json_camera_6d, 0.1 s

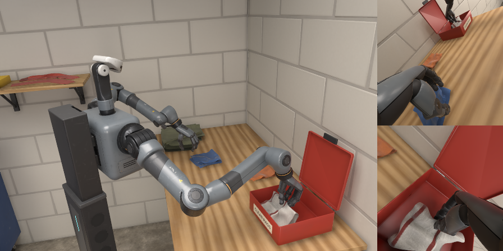R 389 307 1189, -20 93 30, 94 10 32, 0, tips 16 37 124, 24 51 125, 6 52 125, -13 49 122. L -4 126 1628, 6 93 36, -95 -5 30, 44, tips 17 -17 124, 26 -77 124, 6 -77 125, -15 -77 121. Base. Camera 844, -6 -93 -37
{"right": {"position": [0.389, 0.307, 1.189], "rotation": [-0.269, -0.344, 0.900, 0.942, 0.101, 0.320], "gripper": 0.000, "thumb": [0.016, 0.037, 0.124], "index": [0.024, 0.051, 0.125], "middle": [0.006, 0.052, 0.125], "ring": [-0.013, 0.049, 0.122]}, "left": {"position": [-0.004, 0.126, 1.628], "rotation": [-0.296, 0.365, -0.883, -0.953, -0.053, 0.297], "gripper": 0.044, "thumb": [0.017, -0.017, 0.124], "index": [0.026, -0.077, 0.124], "middle": [0.006, -0.077, 0.125], "ring": [-0.015, -0.077, 0.121]}, "base": [0.000, 0.000, 0.000]}

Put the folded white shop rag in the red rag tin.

{"right": {"position": [0.399, 0.314, 1.195], "rotation": [-0.269, -0.345, 0.899, 0.941, 0.105, 0.321], "gripper": 0.000, "thumb": [0.023, 0.080, 0.101], "index": [0.022, 0.025, 0.112], "middle": [0.006, 0.040, 0.118], "ring": [-0.013, 0.048, 0.121]}, "left": {"position": [-0.004, 0.126, 1.628], "rotation": [-0.296, 0.365, -0.883, -0.953, -0.053, 0.298], "gripper": 0.044, "thumb": [0.017, -0.017, 0.124], "index": [0.026, -0.077, 0.124], "middle": [0.006, -0.078, 0.125], "ring": [-0.015, -0.078, 0.121]}, "base": [0.000, 0.000, 0.000]}
